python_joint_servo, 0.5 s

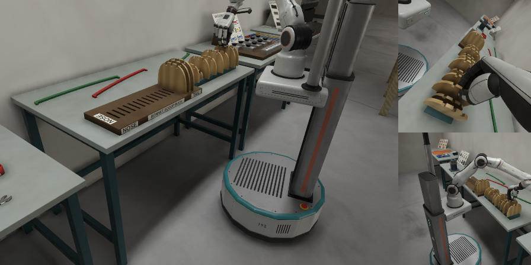R joints 48 38 78 -117 -105 81, 497 -335 969, -1 0 -100, 23 97 0, 10, tips 21 51 177, 33 83 178, 9 83 178, -14 57 94, -30 55 84. Torso joints 537. Base. Camera 26 1444 1381, 28 -81 -51, -93 -36 6
arm.servo_j([0.831, 0.669, 1.368, -2.049, -1.834, 1.410])
arm.gripper.move(0.010)
arm.move_thumb(0.021, 0.051, 0.177)
arm.move_index(0.033, 0.083, 0.178)
arm.move_middle(0.009, 0.083, 0.178)
arm.move_ring(-0.014, 0.057, 0.094)
arm.move_little(-0.030, 0.055, 0.084)
torso.move(0.537)
base.move(0.000, 0.000, 0.000)

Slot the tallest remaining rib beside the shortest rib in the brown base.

arm.servo_j([0.831, 0.669, 1.372, -2.052, -1.827, 1.404])
arm.gripper.move(0.000)
arm.move_thumb(0.022, 0.059, 0.175)
arm.move_index(0.034, 0.078, 0.177)
arm.move_middle(0.008, 0.079, 0.177)
arm.move_ring(-0.015, 0.058, 0.093)
arm.move_little(-0.030, 0.056, 0.084)
